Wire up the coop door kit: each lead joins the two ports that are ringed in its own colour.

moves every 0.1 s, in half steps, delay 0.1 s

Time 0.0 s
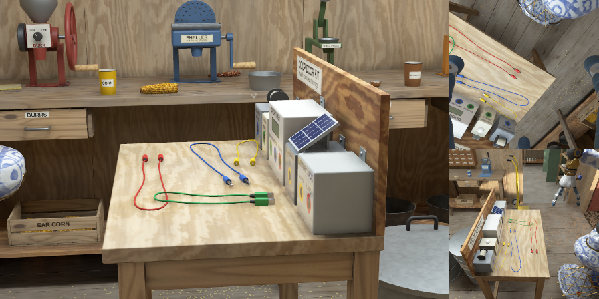C514 R417516699500600500484500599142t500418647i571541647m429541647e344488689

hold
R503504500501506502500t500506500i495497500m505497500
R507510499501514502500t500512500i490494500m510494500
R526530497503528503500i490494500m510494500
R546556496507544502500t500509499i491495499m509495499
R561576496510550500500t500506500i491495500m509495500
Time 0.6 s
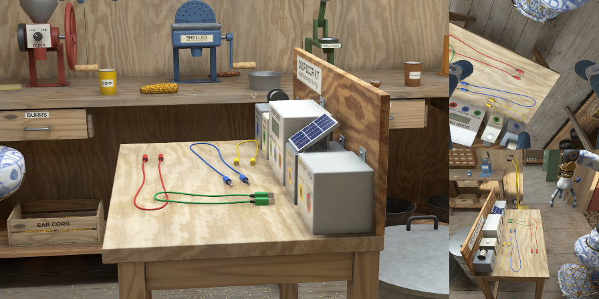C514 R423524699498600503506497600122t500430647i560534647m440534647e348488690

R566584495510548497500t500506500i490495500m510495500
R566584495508548494500t500506500i490494500m510494500
R566584495505546491500t500507500i490494500m510494500
R567586496501546486500t500507500i490494500m510494500
R567586496498546486500t500508500i490494500m510494500
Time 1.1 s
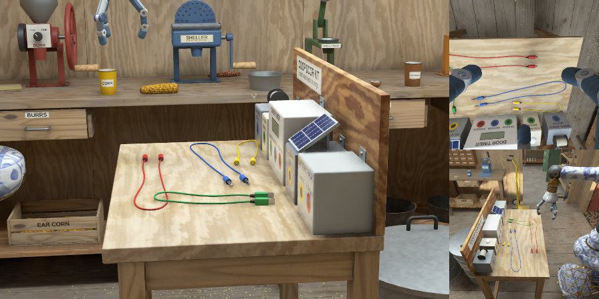C514 R441547698506599508548490587094t500440647i546526647m454526647e356490692

R566584498496546485500t500508500i490494500m510494500
R566586498490546485500t500509500i490494500m510494500
R567586499484548490500t500509500i489494500m511494500
R568586501481550495500t500509500i489494500m511494500
R564578502480548498500t500512500i489494500m511494500
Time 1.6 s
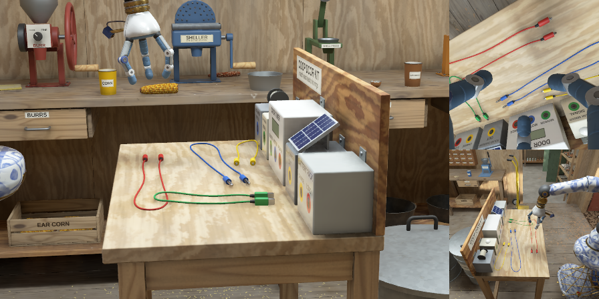C514 R458569696515599494578492561066t500452647i533519647m467519647e366494697

R552564501481546503500t500512500i489494500m511494500
R537544501485536504500t500512500i490494500m510494500
R520524502491524505500t500512500i495497500m505497500
R506506501494512502500t500512500i496498500m504498500
Rt500504500i498498499m503498499
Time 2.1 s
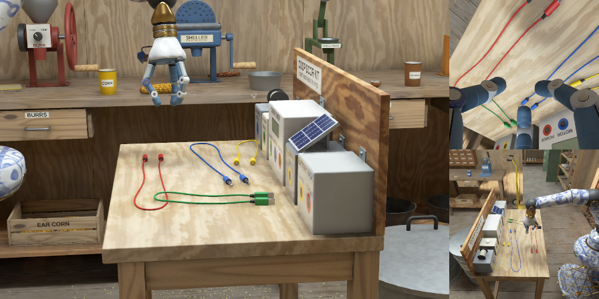C514 R468582696506597476595502532033t500472647i519511647m480511647e384507707

R500500500500500500500t500508497i487492494m513492494
R500500500t500503500i499500500m501500500
Rt500506499i495497498m505497498
Rt500514495i487493492m513493492 B502498500
Rt500501500i504502501m496502501 B508493500
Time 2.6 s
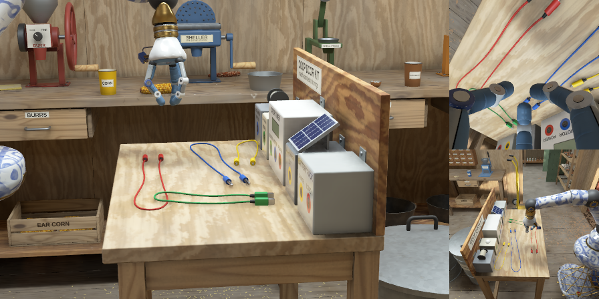C514 R468582696506597476595502532019t500479646i514508645m487508645e384507707

Rt500498502i507504503m493504503 B517486500
B525479500
B531473500
B535469500
B538467500
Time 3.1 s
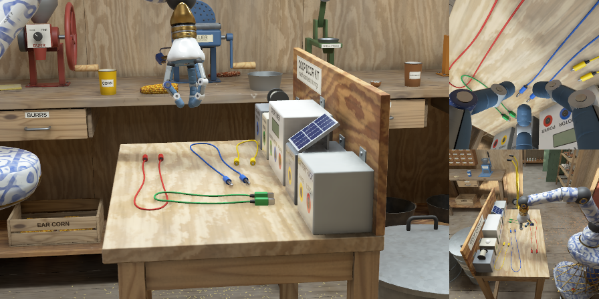C514 R484582686506597476595502532025t500479647i518510646m482510646e401507697

B539466501
B539467501
B537469500
B532472500
B526477500
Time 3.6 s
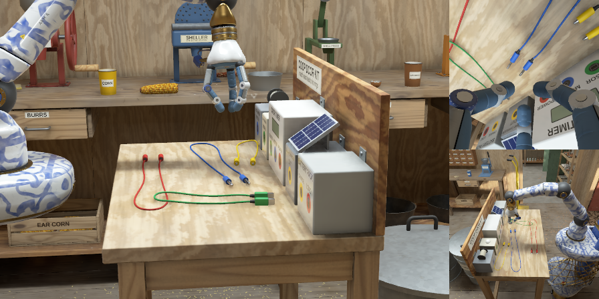C514 R508582672506597476595502532026t500479647i518510647m482510647e424507683

B519483500
B512490500
hold
hold
hold
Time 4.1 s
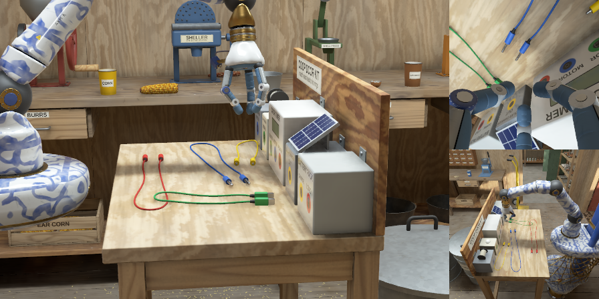C514 R514582668506597476595502532026t500479647i518510647m482510647e430507679

hold
hold
R500504500
R500518500e500518500
R500534500e500536500
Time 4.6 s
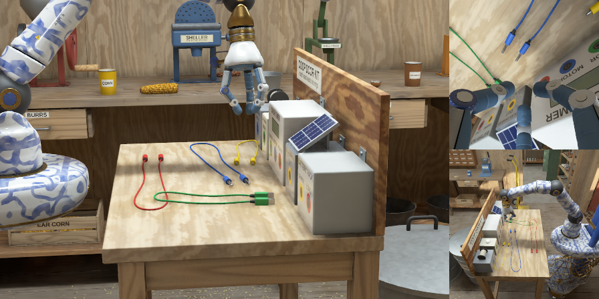C514 R514583668506597476595502532026t500479647i518510647m482510647e430507679

R500546500e500544500
R500550500e501542502
R500544500e500540500
R498538501e500540500
R499540498e500540500
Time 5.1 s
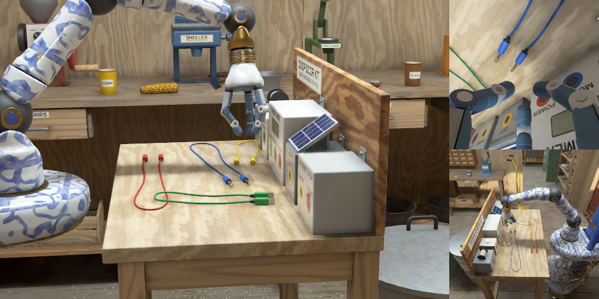C514 R514595668506597476595502532026t500479647i518510647m482510647e430518679

R499538498e500540500
R500536500e499540498
R500528500e499540498
R500516500e499526498
hold
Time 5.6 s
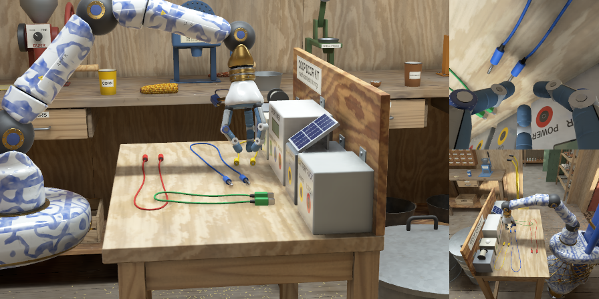C514 R514605668506597476595502532026t500479647i518510647m482510647e430530679

hold
hold
hold
R496510495m499500500
R494524489500498500500t500499500i501501500m498501500
R493538488500496500500
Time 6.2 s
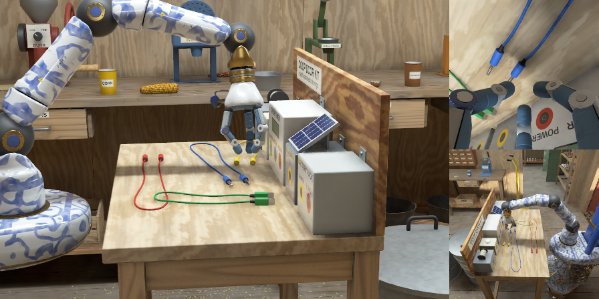C514 R513606667506597476595502532026t500479647i518510647m482510647e430530679

R494548489500496500500
R495552491
R495548494500498500500i501500500
R497536497
R499522498
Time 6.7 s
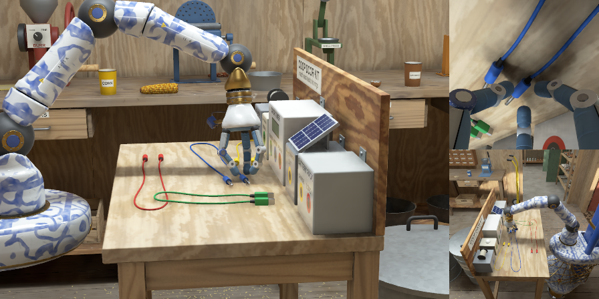C514 R512619665507597476594502535029t500478647i519511647m480511647e431531679

R499512498
R500510497i503501502
hold
Ri505502503
Rt500503500i503501503m502499500
R499510496t500503499i502501502m503498499
Rt500510496i493496498m511494495
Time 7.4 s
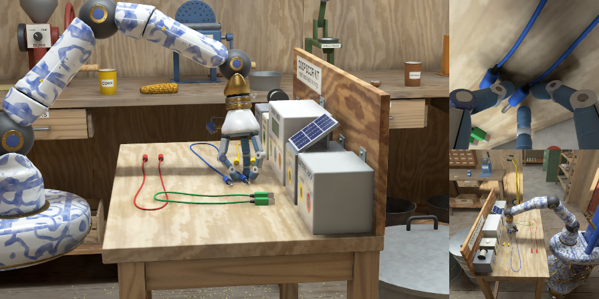C514 R512621665507597477594501535024t500480647i515509644m482511646e431531679

Rt500517492i485491492m520488489
Rt500520489i479487487m524486484
R502506499500500500500t500517491i483488488m518488488
R502506499t500517491i484488489m515488488
R502508499m513488489
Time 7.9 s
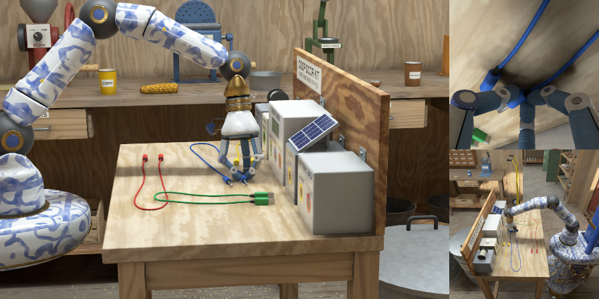C514 R511621665507597477594502535008t500485644i508508642m495508641e432531679

R502510499
Rt500517491
R502512499
hold
R503510500
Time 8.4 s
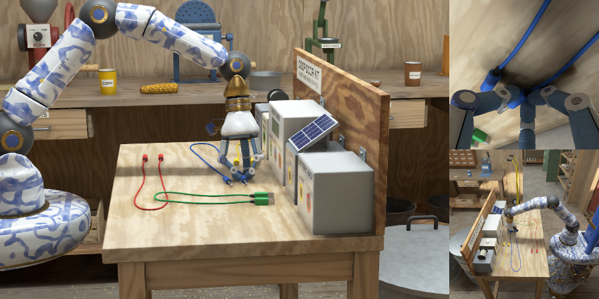C514 R511621665507597477594502535007t500486644i508508642m495508641e432531679

R503504500
R503496500
R502482499
R500466500t500515493i488490492m510489492
R500460500t500512495i492492495m506491495
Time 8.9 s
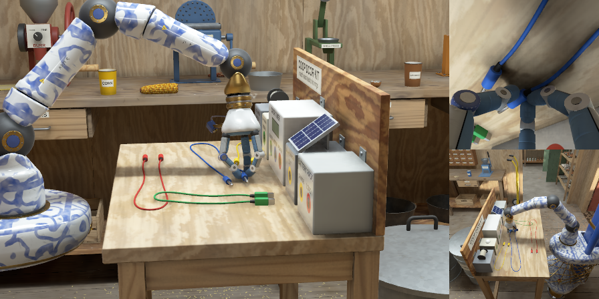C514 R512618665507597477594502535008t500485644i508508642m495508641e431530678

R500464500
R499474498
R500484500
hold
hold
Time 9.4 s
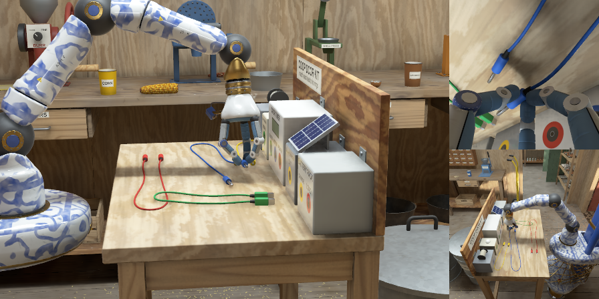C514 R512611665507597477594502535007t500486645i507507642m494508642e429529678

hold
R497494505500492500500
R496488517500482500500
R490484545501466502500
R485484572503454503500
R480486592503452503500
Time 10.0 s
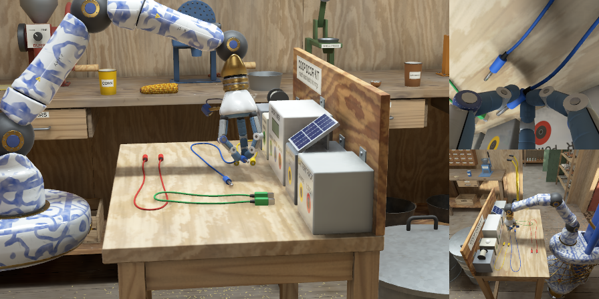C514 R510609672510597479585502553007t500486645i507507642m494508642e425526678

R481488599501452502500t500513493i492492494m508490493
R482490601501452502500t500512494i493492495m507491494
R482494601503454503500
R483496602501456504500
R483498602501456504500t500513494i492492494m508491494
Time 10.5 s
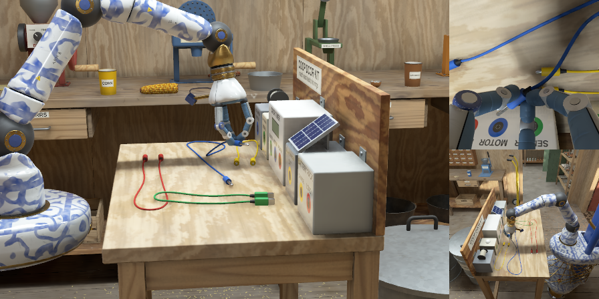C514 R505606700516598487553503585007t500486645i507507642m494508642e421525683

R485500601503456503500
R485500601503456503500e503514532
R488502601501456502500
R491504601501454502500
R495506600500452503500t500514493i491491494m510490493
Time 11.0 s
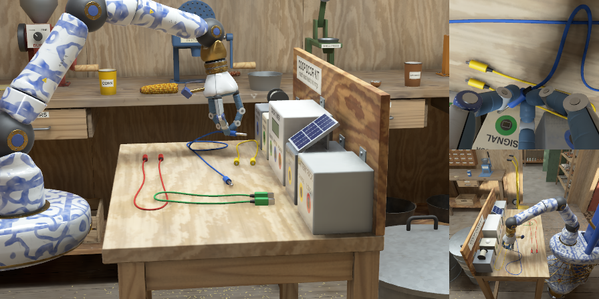C514 R502606726517598494517503598007t500486645i507507642m494508642e422528689

R500510594500452503500t500516492i489490492m512489491
R506512576501458502500t500514493i491491493m510490492
R512512555501464502500t500515492i488490491m512488490
R513512531501474502500t500517490i486488489m514487488
R511510514501486502500t500516492i488489491m512488490
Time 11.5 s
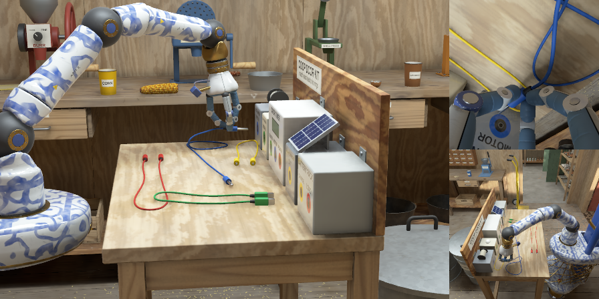C514 R502609749516599500475504597006t500486645i507507642m495508643e429539698

R505502503502494499500t500514493i490491493m510489492
R503500500502498499500t500512494i492492494m508490493
hold
hold
hold
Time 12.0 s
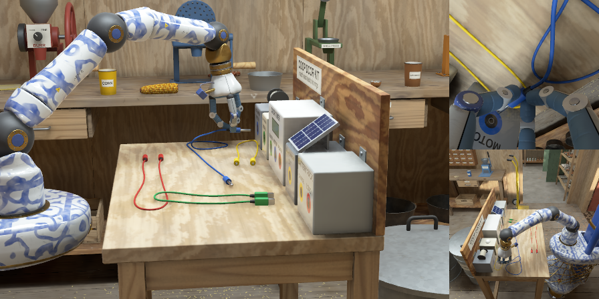C514 R504610750515599502468503595006t500486645i507507642m494508643e431541699

R506496501500500497500
R510494500
R511494501500500497500
R513494500500500497500
R510496500500500497500
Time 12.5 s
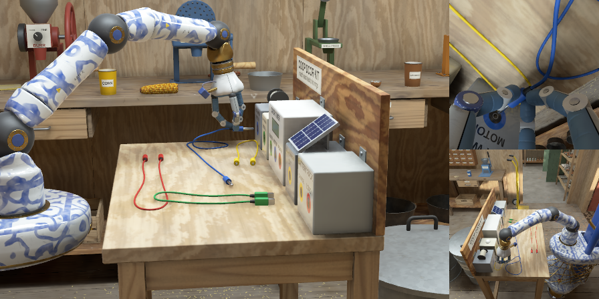C514 R507609751517598502468504595006t500486645i507507643m494508643e432542699

R506498501
R504502502
R505502503
R504502502
R503502500
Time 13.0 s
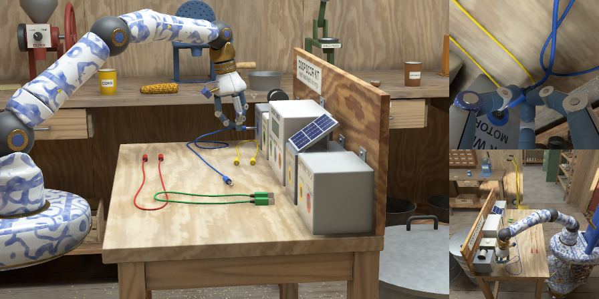C514 R508609751518598502469504595006t500486645i507507643m494508643e433543699

R503500500
R503500500
R503500500
R504498499
hold
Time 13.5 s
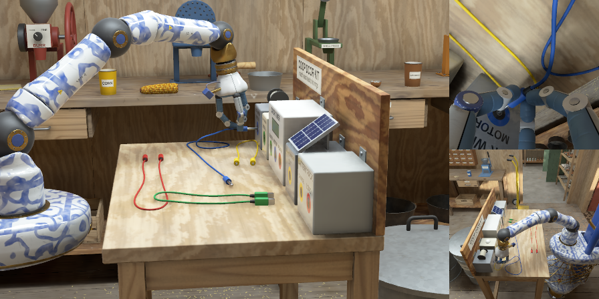C514 R509610751518598502469504595006t500486645i507507642m494508643e434544700

hold
hold
R500500500501500489500t500511494i493492495m507491494
R500498500502500480500t500510495i494493496
R499496498502500475500t500511494i494493495
R502500499504500473500t500509496i495494496m504493496
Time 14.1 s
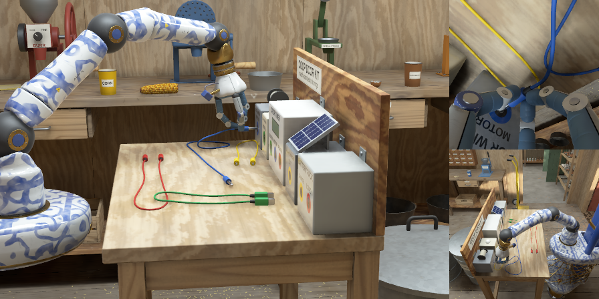C514 R510609751528596503469506595006t500487645i507507643m495507642e428538698

R499500498502500475500m504496498
R497498500502500477500t500505498i494497497m506496497
R500500500503500482500t500495504i506504505m493503505
R501500502503500487500t500498504i504503505m496502505
R501500502i502502504m497501504
